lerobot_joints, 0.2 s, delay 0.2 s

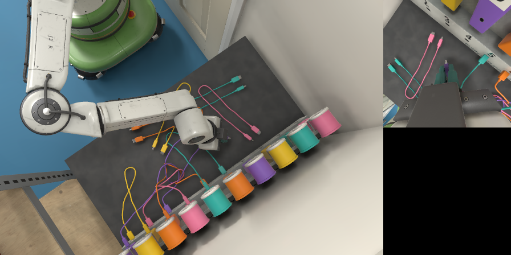R joints 46 89 -117 112 64 -42 28, 876 75 84, 29 32 -90, 75 -66 0, 10. Torso joints 440. Base. Camera 877 -49 1124, -8 6 -100, 58 81 0
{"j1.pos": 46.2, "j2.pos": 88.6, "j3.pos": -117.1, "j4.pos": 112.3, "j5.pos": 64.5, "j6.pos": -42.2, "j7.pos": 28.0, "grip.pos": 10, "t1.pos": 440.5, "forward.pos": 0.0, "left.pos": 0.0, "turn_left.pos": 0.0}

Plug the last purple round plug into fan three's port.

{"j1.pos": 46.3, "j2.pos": 84.4, "j3.pos": -114.0, "j4.pos": 114.1, "j5.pos": 51.5, "j6.pos": -51.5, "j7.pos": 51.6, "grip.pos": 0, "t1.pos": 440.1, "forward.pos": -0.1, "left.pos": 0.0, "turn_left.pos": 0.0}
